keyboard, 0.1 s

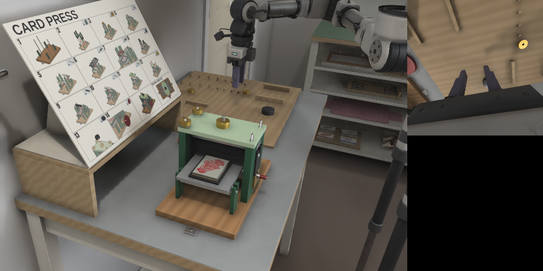R 127 439 1165, 0 100 0, 41 0 91, 39. Base. Camera 550, 2 48 88, 100 -4 0

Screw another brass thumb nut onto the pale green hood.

> d5 f3 w14 q2
